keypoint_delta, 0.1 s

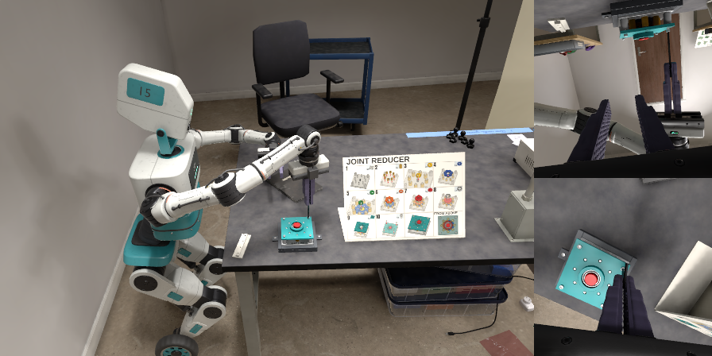R 96 849 1056, 0 100 0, 95 0 31, 3. L -19 828 1199, 3 0 -100, 100 0 3, 36. Base. Camera 990, -3 57 82, 100 6 0

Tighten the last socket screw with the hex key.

R500500500504500511496500489 L500500500 B500500500
